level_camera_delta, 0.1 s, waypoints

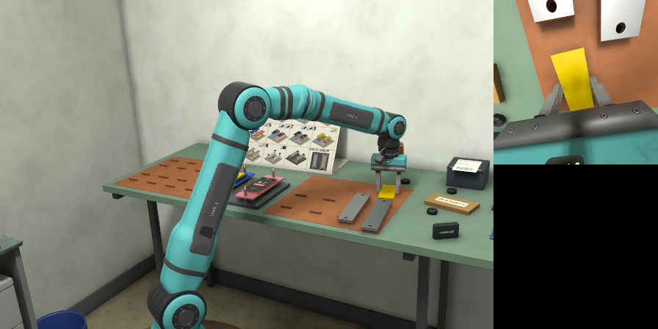R 436 668 1629, 0 100 0, -93 0 37, 51. Base. Camera 683, -2 32 95, 100 7 0

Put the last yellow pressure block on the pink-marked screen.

R499492500500501500497 B500499500
